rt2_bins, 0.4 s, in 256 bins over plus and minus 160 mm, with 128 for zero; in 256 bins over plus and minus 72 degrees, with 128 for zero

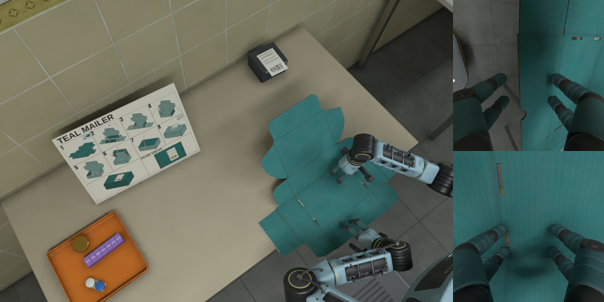R 499 -87 17, 0 0 -100, 1 100 0, 58, tips 19 -37 131, 19 37 131, -19 36 131, -19 -37 131. L 316 43 11, 55 -1 -84, 84 -1 55, 58, tips 19 37 131, 19 -37 131, -19 -37 131, -19 37 131. Base. Camera 344 538 1331, 33 -23 -92, -58 -81 -1

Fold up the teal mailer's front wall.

0 128 128 128 128 128 128 124 128 127 128 128 128 128 128 129 128 128 128 128 152 128 140 128 131 128 122 128 128 128 128 128 128 128 128 128 128 128 128 128 128 128
